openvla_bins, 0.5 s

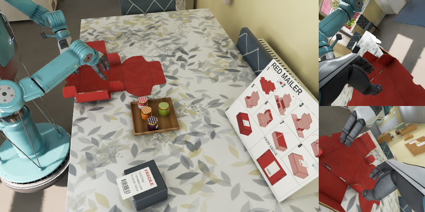R -240 -146 1121, 29 62 73, -5 -75 66, 44, tips 15 19 124, 21 76 125, 4 80 125. L -397 -180 1187, 20 65 73, -31 -66 68, 47, tips 15 -17 124, 21 -80 126, 4 -80 126. Base. Camera 831, -1 -70 -71

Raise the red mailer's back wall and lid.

153 119 144 120 122 104 69 128 132 127 128 122 127 128 124 127 108 158 92 132 145 135 89 128 126 128 128 133 128 128 132 128 128 128 128
